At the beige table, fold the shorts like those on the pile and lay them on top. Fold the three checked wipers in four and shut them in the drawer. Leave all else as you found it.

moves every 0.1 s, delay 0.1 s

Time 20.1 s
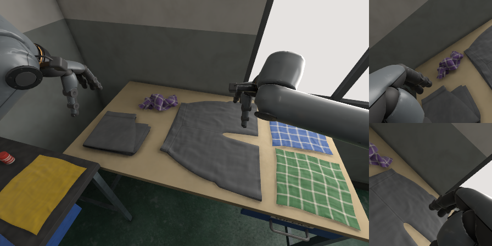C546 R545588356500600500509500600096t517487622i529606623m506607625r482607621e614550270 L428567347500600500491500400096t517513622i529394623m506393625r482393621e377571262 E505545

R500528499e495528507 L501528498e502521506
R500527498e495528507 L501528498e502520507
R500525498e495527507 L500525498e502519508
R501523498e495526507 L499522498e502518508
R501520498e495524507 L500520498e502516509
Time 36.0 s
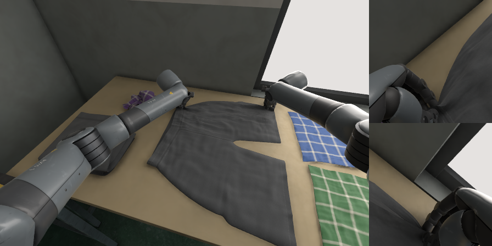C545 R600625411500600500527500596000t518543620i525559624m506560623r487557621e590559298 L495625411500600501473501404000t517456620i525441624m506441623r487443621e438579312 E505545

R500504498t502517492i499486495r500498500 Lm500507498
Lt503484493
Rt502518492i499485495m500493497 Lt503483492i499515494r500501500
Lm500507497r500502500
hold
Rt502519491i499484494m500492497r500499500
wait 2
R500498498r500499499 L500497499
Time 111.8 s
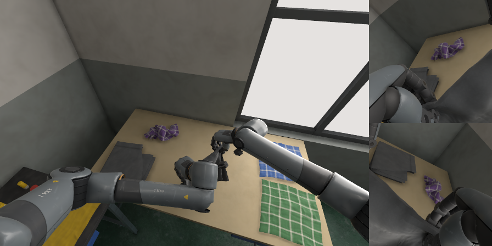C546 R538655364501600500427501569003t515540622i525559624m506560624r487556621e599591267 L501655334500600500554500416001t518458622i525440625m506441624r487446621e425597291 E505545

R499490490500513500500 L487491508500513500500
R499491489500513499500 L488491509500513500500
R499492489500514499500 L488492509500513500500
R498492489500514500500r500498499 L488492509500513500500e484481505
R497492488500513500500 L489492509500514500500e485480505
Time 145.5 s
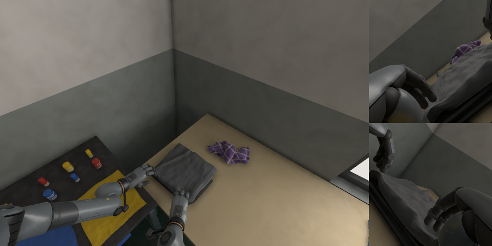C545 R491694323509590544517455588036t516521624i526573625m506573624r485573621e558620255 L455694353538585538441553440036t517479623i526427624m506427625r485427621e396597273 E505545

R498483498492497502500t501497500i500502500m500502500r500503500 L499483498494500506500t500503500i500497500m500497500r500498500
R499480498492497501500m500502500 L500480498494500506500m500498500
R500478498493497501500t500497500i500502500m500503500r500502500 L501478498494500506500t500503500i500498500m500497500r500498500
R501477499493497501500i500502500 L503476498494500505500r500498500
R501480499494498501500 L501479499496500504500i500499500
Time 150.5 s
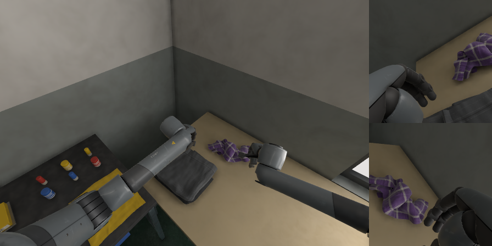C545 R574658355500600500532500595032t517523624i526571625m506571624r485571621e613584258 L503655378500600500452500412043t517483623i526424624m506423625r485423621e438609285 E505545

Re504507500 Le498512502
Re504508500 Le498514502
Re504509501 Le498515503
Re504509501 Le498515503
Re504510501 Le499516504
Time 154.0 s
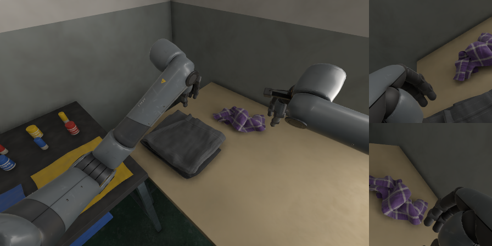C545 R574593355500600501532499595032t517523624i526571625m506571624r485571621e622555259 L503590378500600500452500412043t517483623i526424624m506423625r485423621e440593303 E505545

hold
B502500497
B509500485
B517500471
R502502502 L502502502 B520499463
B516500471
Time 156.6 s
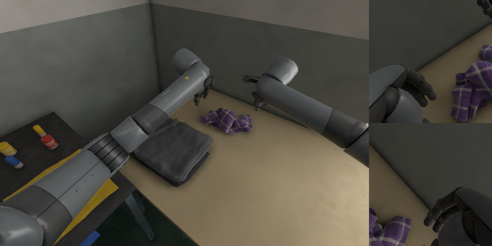C545 R576607392500600499542501591032t517523624i526571625m506571624r485571621e603567286 L516604397500600499452499412043t517483623i526424624m506423625r485423621e450582310 E505545

R502520523502504500500 L507520510501500500500e503491504
R502522521501504500500 L506521509e504493503
R502523519501503499500 L505522509e507495501
R502525517501503499500 L505525508
R503526513501503500500 L504525505
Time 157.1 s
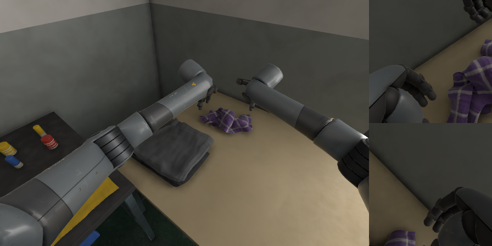C545 R577618404500600499548501588032t517523624i526571625m506571624r485571621e591570295 L520616403500600500452500412043t517483623i526424624m506423625r485423621e453578312 E505545

R502524510501503500500 L503524503
R501515505 L501515501
L501505500
R501500499
hold
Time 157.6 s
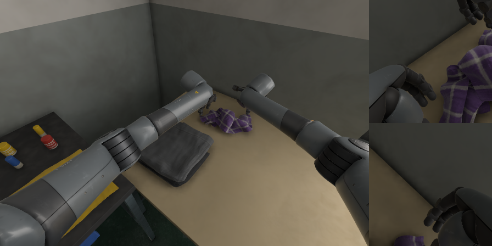C545 R578628409500600500551500586032t517523624i526571625m506571624r485571621e583573298 L521625405500600500452500412043t517483623i526424624m506423625r485423621e457579310 E505545

hold
hold
R499500501
R499499500 L499499499
R499499500
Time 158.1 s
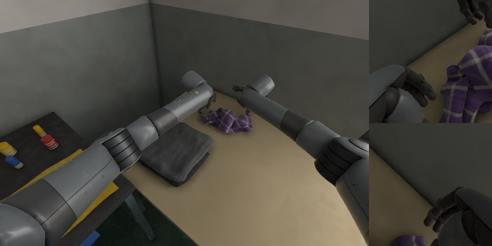C545 R578628409500600500551500586032t517523624i526571625m506571624r485571621e583573298 L521625405500600500452500412043t517483623i526424624m506423625r485423621e457579310 E505545

hold
hold
R500504501 L502506503500503500500
R501509503 L503513506500506500500
R502512503 L504516506500507500500
R501512502 L503515504500507500500
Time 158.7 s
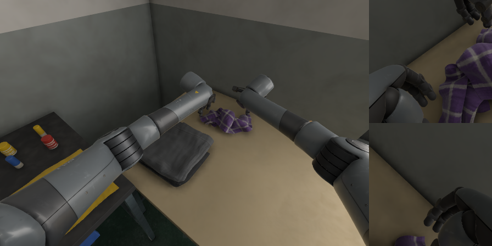C545 R578630409500600500551500586032t517523624i526571625m506571624r485571621e582573298 L522628406500600500449500414043t517483623i526424624m506423625r485423621e460577311 E505545

R501512500 L502515502500505500500
R500512500 L501514501
R499512500 L501514500500501500500
R500512500 L500513501500501500500
L499508500e508496498
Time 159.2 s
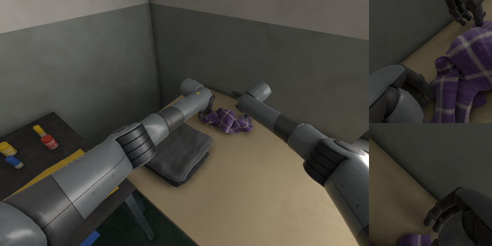C545 R578636410500600500551500586032t517523624i526571625m506571624r485571621e578575299 L523636407500600500442500418043t517483623i526424624m506423625r485423621e468573310 E505545

R500502500 L500502500
hold
hold
hold
R500501500 L500501500
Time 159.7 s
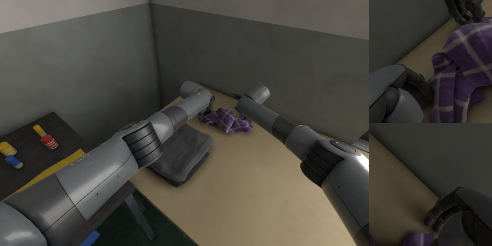C545 R578638410500600500551500586032t517523624i526571625m506571624r485571621e577576299 L523638408500600500442500419043t517483623i526424624m506423625r485423621e472571309 E505545

R500502500 L500502500e497501500
R500502499 L500502500e496502500
Le498501500
Le499499499
R500501500 Le499499499
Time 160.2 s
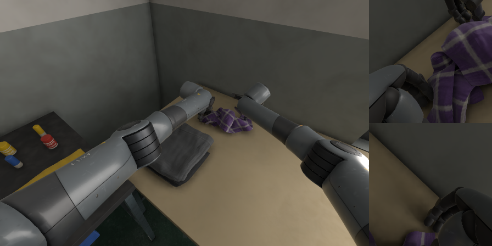C545 R578638410500600500551500586032t517523624i526571625m506571624r485571621e577576299 L523638408500600500442500419043t517483623i526424624m506423625r485423621e471571310 E505545

Le500500499
Le500500499
Rt500499500 Le499500499
Le499500499
Le500500499
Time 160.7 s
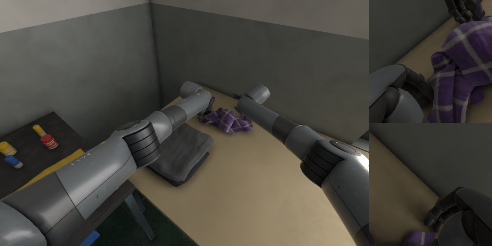C545 R578638410500600500551500586032t517523624i526571625m506571624r485571621e577576299 L523638408500600500442500419043t517483623i526424624m506423625r485423621e471571310 E505545

Le500500499
R500500500t500498500
L500502500
hold
hold
L500502500
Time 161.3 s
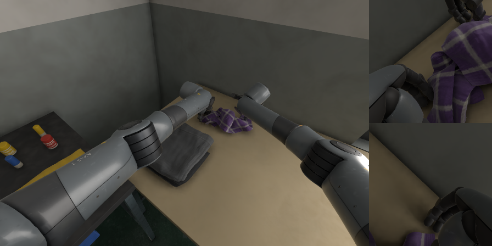C545 R578638410500600500551500586033t517522623i526571625m506571624r485571621e577576299 L523638408500600500442500419043t517483623i526424624m506423625r485423621e472570310 E505545

Rt500502500i500499500m500498500r500499500 Lt500498500i500502500m500503500r500503500
Rt500504500i500498500m500499500r500494500 Lt500496500m500501500r501506500e495501500
R499501499t500502500i500498500m500499500r500497500 Lt501488498i500506499m500503499
Rt500502500i500498500r500496500 L499502499t501479495i499511498m500506498r500504500
R499501499t501509498i500495499m500497500r500497500 L499502499t502475493i499515497m500508498
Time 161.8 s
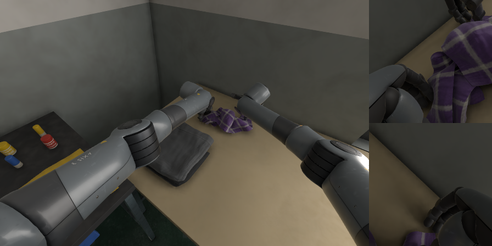C545 R578638410500600500551500586029t517524623i526569625m506570624r486567621e578576299 L523638408500600500442500419036t517478623i526426624m506425624r485428621e471570310 E505545

R499501499t501517496i499490498m500494499 Lt502481495i499512498m500508499r500503500
R499501499t502524492i499487496m500492498r500497500 Lt501489497i499509498m500506499r500505500
R499500499t502519494i499489497m500493498r500497500 Lt500497500i500505499m500505500r501506500
Rt501510497m500495499r500496500 Lt500499501i500504500r501506500
R499500498t500503500m500497500r500496500 L500500499t500500501r500505500
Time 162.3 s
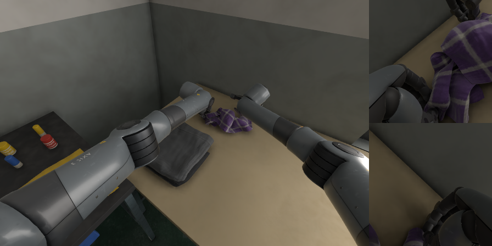C545 R578639409500600500551500586000t518546618i524557622m506562623r486563621e578576298 L523639408500600500442500419002t519456618i525439622m506436622r486434621e470571310 E505545

Rt499486506i500505503m500502503r500500499 Lt500500501m500502501r500504500
R499500499t499488505i500505502m500503502r500498500 Lt500500501m500502501r500503500
R499500499t500495503i500501501m500501501r500497500 Lt500498500i500504499m500503500r500503500
R499500498t500498501i500501500r500498500 Lt500496499i500505499m500503499
Rt500503499i500498499m500498499r500497500 L499500499t501493498i499507499m500504499r500502500
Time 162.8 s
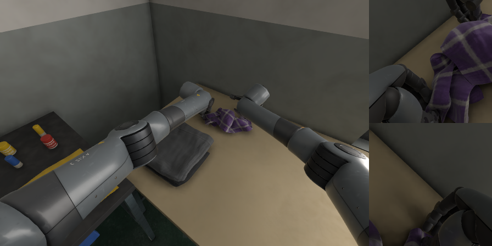C545 R577639408500600500551500586009t517536623i525561624m506562625r486559621e579577298 L523639407500600500442500419001t518458620i525441623m506439623r486441621e469571310 E505545

R500501499t500508498i500495499m500497499 Lt501490496i499509498m500504499
R499501499t501513496i499492498m500495499 Lt502486495i499511497m500505499r500502500
R499500498t502519492i499489496m500494498 Lt502484493i499512495m500505498r500502500
Rt502517492i499490496m500494498r500499500 Lt503484493i499513495m500506498r500502500
R499500499t503516492i499489496m500495498r500498500 Lt503483492i499514495m500506498r500502500
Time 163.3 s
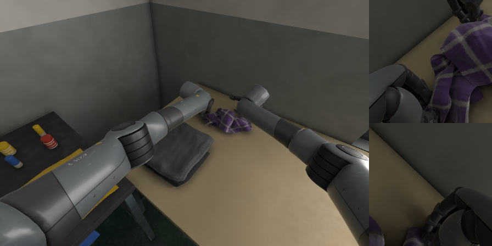C545 R577639408500600500551500586000t517546620i524555623m506557623r487556621e580577297 L523638407500600500442500419000t517457620i525442624m506442623r487444621e467572311 E505545

R498500499 Lm500506498
Rt500493504i500500501m500499502r500495500 Lt503483492m500506498
Rt500494504i500499501r501494500 Lt503482492i499514494r500501500
Rt500496503i500498501m500498501r501494500 Li499515494m500506497
Rt500501501i500496500m500496500 Lr500501500
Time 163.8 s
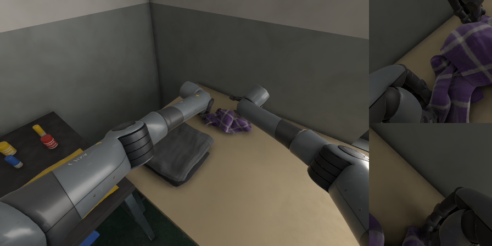C545 R577639407500600500551500586000t516543622i524556624m506555624r487551622e581577297 L523638407500600500442500419000t516456620i524442624m506443624r487446621e467572311 E505545

Rt500503501i499495500m500495500 Lm500507497r500501500
Ri499494499m500495500
Ri499493499m500495500
Rt502513496i499490497m500495498 Lt504482492
Rt504524490i499485494m500492495
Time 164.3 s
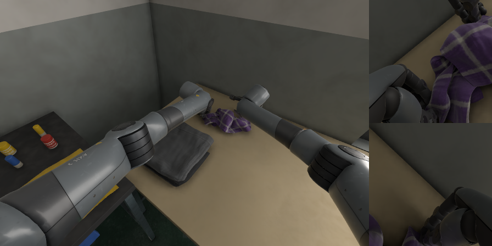C545 R577638407500600500551500586000t516543625i524553626m506551626r487548621e581577297 L523638407500600500442500419000t516456620i525442624m506443624r487447621e467572311 E505545

Rt505532485i498480491m500490494
Li499516494r500501500
hold
R500496499 L499496499t504482491m500507497
R499489498 L499489498t504481491
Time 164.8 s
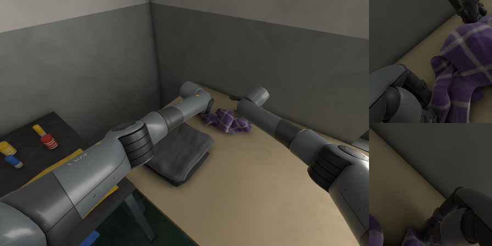C545 R576638407500600500551500586000t515546624i524552625m506550625r487547621e581577297 L523638407500600500442500419000t516456621i524442624m506444624r487448621e467572311 E505545

R498483497 L499484498
R498481495 L500481497m500507497
R498482495 L500482496
R498482496 L500482497
R497482497 L500483498
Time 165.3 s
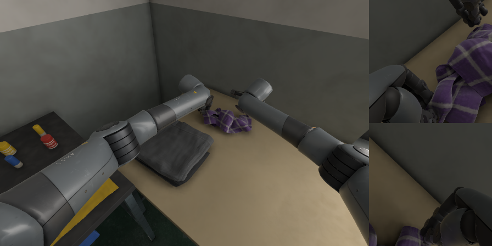C545 R576630405500600500551500586000t515546624i524552625m506550625r487547621e586576295 L522630406500600500442500419000t516456621i524442624m506444624r487448621e458574313 E505545

R498483496t501496500i500499499m500501499r500504500 L499483498
R498488497 L500487497
Ri500499500m500501500
R500499500t500501499i500498499m500499500
hold
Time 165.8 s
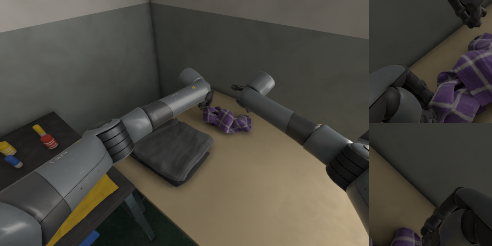C545 R575624404500600500551500586000t516542624i524553626m506552625r487551621e588574295 L522623405500600500442500419000t516456621i524442624m506444624r487448621e454574314 E505545

Rm500499500
hold
Rt501503499
R501500499i500498499m500499499 L501499499
hold
Ri500497499 L500500500
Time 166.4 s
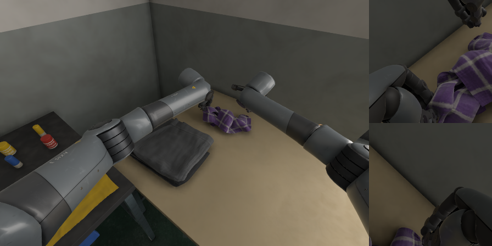C545 R575624404500600500551500586000t516542623i524553625m506551625r487551621e589574294 L522623405500600500442500419000t516456621i524442624m506444624r487448621e454574313 E505545

Rt500503499
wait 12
Ri500498500
hold
Rt500502499
Ri500498499
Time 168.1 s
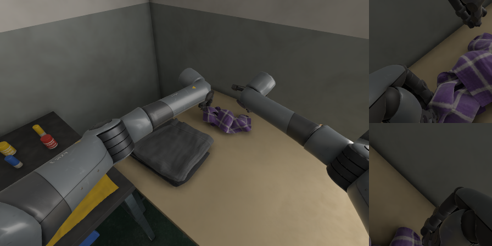C545 R575624404500600500551500586000t516542623i524553625m506551625r487551621e589574294 L522624405500600500442500419000t516456621i524442624m506444624r487448621e454573313 E505545

hold
Ri500498499
Rt501503499
R499499500500497500500i500499500
R499499500500491500500t500498500i500502500m500502500r500503500
R499500501500486500500t500494500i500505500m500505500r500505500e508495496
R499501501500485500500t500489500i501510501m500510501r499510500
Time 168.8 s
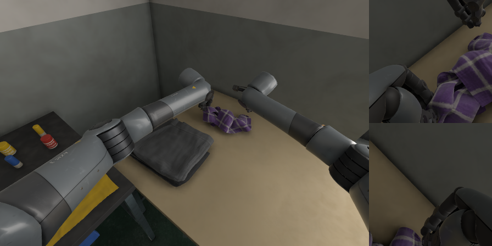C545 R575624404500600500543500590000t516541623i524554625m506552624r487553621e590574294 L522624405500600500442500419000t516456621i524442624m506444624r487448621e454574313 E505545

R499500501500485500500t500494500i500505500m500505500r500504500
R499501501500484501500t500492500i501507500m500507500r499507500
R499500501500484501500t500496500i500503499r500504500
R500500501500485500500t501493501i501507500m500508500r499507500
R499501501500485500500t501497501i500503500m500504500r500504500
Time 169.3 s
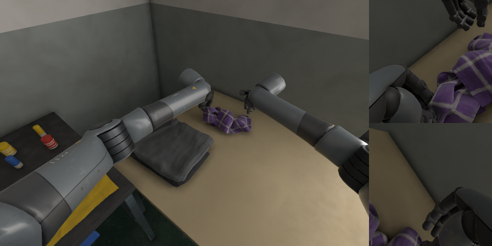C545 R574624404500600500515500599017t516530623i525563625m506563625r486563621e593572292 L522624405500600500442500419000t516456621i524442624m506444624r487448621e454574313 E505545

R499501501500484500500t501494500i501506500m500506500r499506500
R499501501500484500500t500497500i500503500m500503500
R499501501500484501500t500494500i501506500m500506500r499506500
R499501501500484501500t500497500i500502500m500503500r500503500
R499501501500485500500t500494500i501506500m500506500r499506500
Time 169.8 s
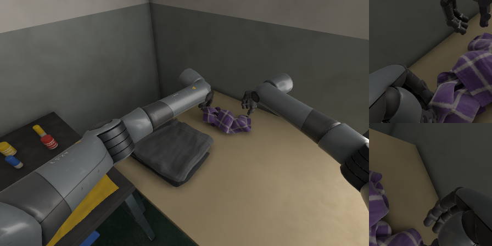C545 R574625405500600500486500599032t517523624i526571625m506571625r485571621e593571292 L522624405500600500442500419000t516456621i524442624m506444624r487448621e454574313 E505545

R499502501500486500500
R498503501500487500500
R499504501500489500500
R500506501500490500500
R499507501500490500500
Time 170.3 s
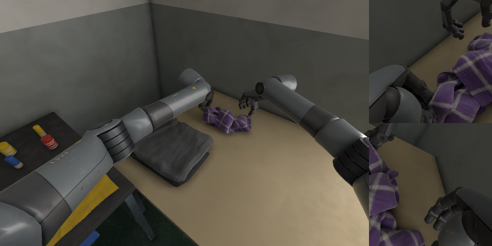C545 R573627406500600500463500593041t517518624i526576625m506576625r485576621e590570295 L522624405500600500442500419000t516456621i524442624m506444624r487448621e454574313 E505545

R499508500500490500500
R499508500500492500500
R501509500
R500510500
R501511500
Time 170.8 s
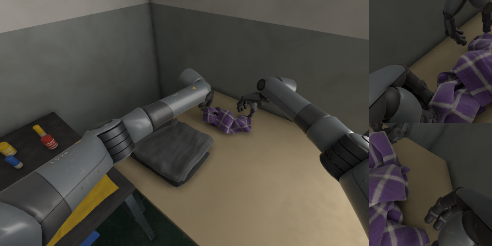C545 R573632406500600500451500587041t517518624i526576625m506576625r485576621e585570298 L522624405500600500442500419000t516456621i524442624m506444624r487448621e454574313 E505545

R500512500
R500513500
R500511499
hold
R500501500
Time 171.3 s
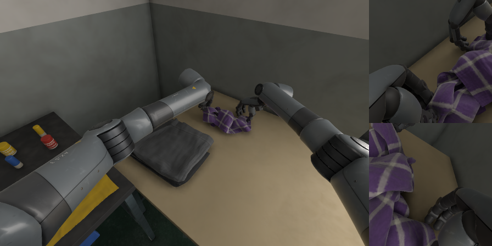C545 R573638406500600500451500587041t517518624i526576625m506576625r485576621e581572299 L522624405500600500442500419000t516456621i524442624m506444624r487448621e454574313 E505545

hold
hold
hold
R500501500
R500502500
R500502500
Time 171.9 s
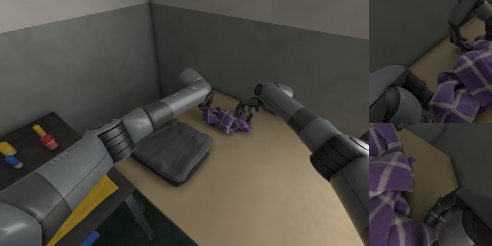C545 R573638406500600500451500587041t517518624i526576625m506576625r485576621e581572299 L522624405500600500442500419000t516456621i524442624m506444624r487448621e454574313 E505545

hold
hold
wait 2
R500501500
R500502500
hold
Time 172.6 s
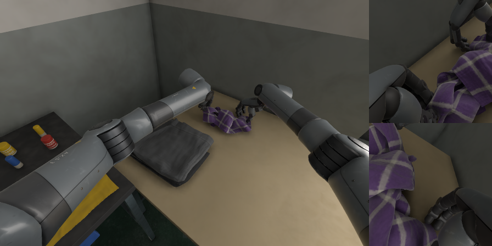C545 R573639406500600500451500587041t517518624i526576625m506576625r485576621e580572299 L522624405500600500442500419000t516456621i524442624m506444624r487448621e454574313 E505545

hold
R500502500t500502500i500499500r500497500
R500502499i500498500m500498500r500498500
hold
Rt500502500
hold
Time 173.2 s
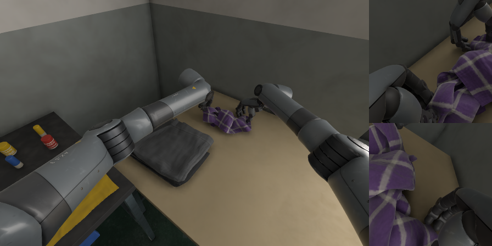C545 R573639406500600500451500587039t517519624i526575625m506574625r485574621e580572299 L522624405500600500442500419000t516456621i524442624m506444624r487448621e454574313 E505545

Rt500503500i500498500m500499500r500495500
R501502499t501508499i500495499m500498499r501493500
Rt501513498i499492499m500496499
Rt501512497i499493498m500496499r500496500
Rt500506499i500496499m500497500r500497500
Rt500502500i500498500m500497500r500497500
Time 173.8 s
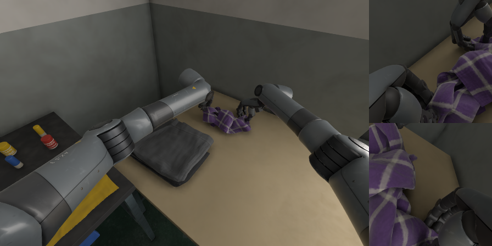C545 R573639406500600500451500587022t517530622i525567624m506570624r486567621e581572299 L522624405500600500442500419000t516456621i524442624m506444624r487448621e454574313 E505545

R500500499t500500501
Rt500505500i500496500m500497500r500498500
R501501499m500497500r500497500
Rt500502500
Rt500501500i500498500m500497500r500496500
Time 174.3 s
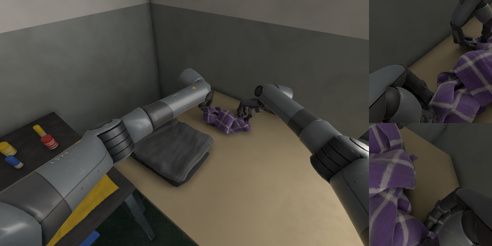C545 R573639405500600500451500587013t517535622i525563624m506566624r486563621e581573299 L522624405500600500442500419000t516456621i524442624m506444624r487448621e454574313 E505545

R500500499t500499500i500499500
Rt500503500i500497500m500497500
R501500499t500504499r500498500
Ri500497500m500498500
Rt501506498i500496499m500497499r500498500
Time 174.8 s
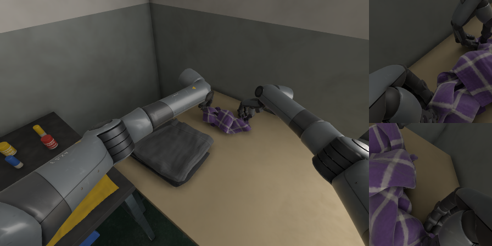C545 R574639405500600500452500587007t517537622i525560624m506562624r486559621e582573298 L522624405500600500442500419000t516456621i524442624m506444624r487448621e454574313 E505545

R500500499t501504499
Rt501509497i500494498m500496499r500498499
R501500499t501510497i499493498m500496499
Rt501509497
Rt502515494i499489496m500494498r500498500
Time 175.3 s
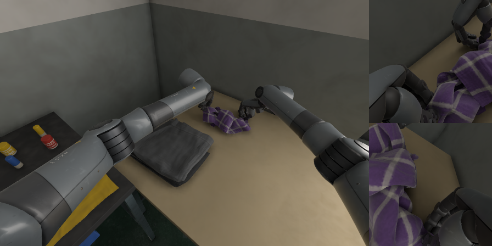C545 R574639405500600500451500587000t518541621i524557623m506559623r487557621e583573297 L522624405500600500442500419000t516456621i524442624m506444624r487448621e454574313 E505545

R501500499
Rt502518492i499488495m500493497
Rt502519492i499487495r500499500
R500500499i499486495m500492497r500499500
hold
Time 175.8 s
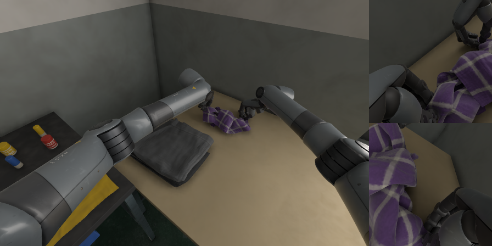C545 R574639404500600500451500587000t518542621i524557624m506559624r487555621e584573297 L522624405500600500442500419000t516456621i524442624m506444624r487448621e454574313 E505545

Rt502519491i499485494m500491497r500499500
Rt502520491r500498500
Ri499485494
hold
hold
Rt502521490m500491496
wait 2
R500489498500502500500 L500494500
R499479496499505500500e522493489 L500488499
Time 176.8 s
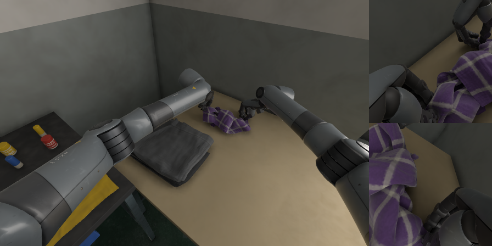C545 R574639404500600500451500587000t518542621i524557624m506558625r487552621e584573297 L522624405500600500442500419000t516456621i524442624m506444624r487448621e454574313 E505545

R498473494500507500500 L500484499
R497472494500507500500 L500484499
R498473494500507500500 L499484500
R498474495500507500500 L499485500
R498474495500507500500 L500486499
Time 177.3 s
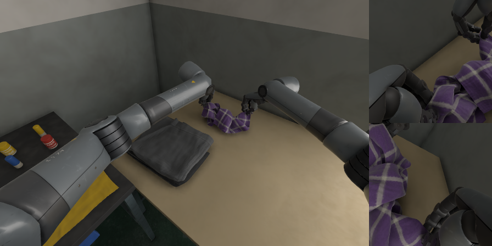C545 R573626402500600500462500592000t518542621i524557624m506558624r487552621e595570291 L522616404500600500442500419000t516456621i524442624m506444624r487448621e452572314 E505545

R498473495500507500500 L500485499
R499473495500507500500 L500485499
R499474495500507500500 L499485500
R498474495500507500500 L500485499
R498475495500506500500 L500486499
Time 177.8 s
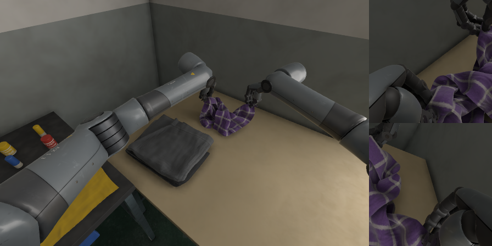C545 R573612399500600500474500597000t518542621i524557624m506558624r487552621e601565288 L522609404500600500442500419000t516456621i524442624m506444624r487448621e451569315 E505545

R499484497500504500500e504491499 L500492499
hold
hold
hold
Ri499484493 L500500500
